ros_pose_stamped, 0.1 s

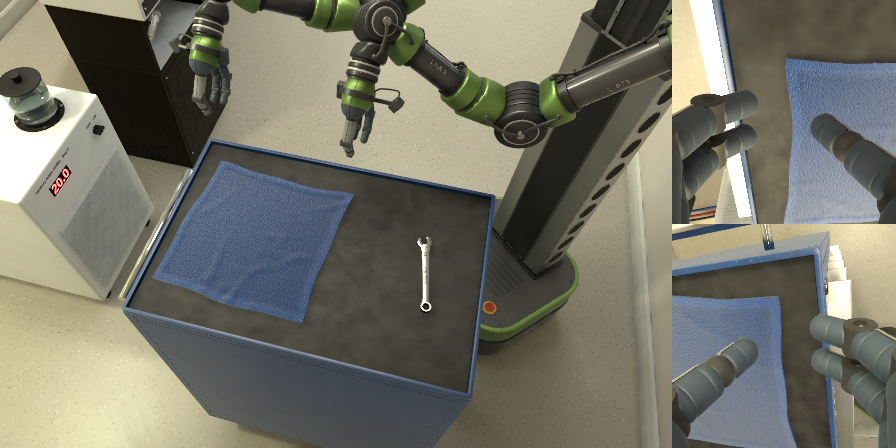R 780 -344 1110, 15 14 -98, -74 -64 -20, 32, tips 0 -25 145, 12 24 147, -12 24 147. L 577 -92 1112, 9 8 -99, 79 60 12, 32, tips 0 25 146, 12 -24 147, -12 -24 146. Camera 974 512 1914, -28 -47 -84, -86 51 0
right_pose: {position: {x: 0.7796, y: -0.3444, z: 1.1100}, orientation: {x: -0.905, y: 0.414, z: -0.041, w: 0.094}}
right_gripper: {position: 0.0316}
right_thumb: {thumb_x: 0.0000, thumb_y: -0.0246, thumb_z: 0.1451}
right_index: {index_x: 0.0115, index_y: 0.0241, index_z: 0.1466}
right_middle: {middle_x: -0.0115, middle_y: 0.0241, middle_z: 0.1466}
left_pose: {position: {x: 0.5774, y: -0.0919, z: 1.1121}, orientation: {x: 0.446, y: 0.893, z: 0.055, w: 0.023}}
left_gripper: {position: 0.0322}
left_thumb: {thumb_x: 0.0000, thumb_y: 0.0252, thumb_z: 0.1456}
left_index: {index_x: 0.0115, index_y: -0.0241, index_z: 0.1469}
left_middle: {middle_x: -0.0115, middle_y: -0.0241, middle_z: 0.1464}

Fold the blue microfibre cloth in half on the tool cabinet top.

right_pose: {position: {x: 0.7796, y: -0.3446, z: 1.0992}, orientation: {x: -0.905, y: 0.414, z: -0.041, w: 0.094}}
right_gripper: {position: 0.0318}
right_thumb: {thumb_x: 0.0000, thumb_y: -0.0249, thumb_z: 0.1452}
right_index: {index_x: 0.0115, index_y: 0.0245, index_z: 0.1462}
right_middle: {middle_x: -0.0115, middle_y: 0.0245, middle_z: 0.1462}
left_pose: {position: {x: 0.5775, y: -0.0912, z: 1.1017}, orientation: {x: 0.446, y: 0.893, z: 0.055, w: 0.023}}
left_gripper: {position: 0.0323}
left_thumb: {thumb_x: 0.0000, thumb_y: 0.0252, thumb_z: 0.1459}
left_index: {index_x: 0.0115, index_y: -0.0239, index_z: 0.1470}
left_middle: {middle_x: -0.0115, middle_y: -0.0239, middle_z: 0.1470}
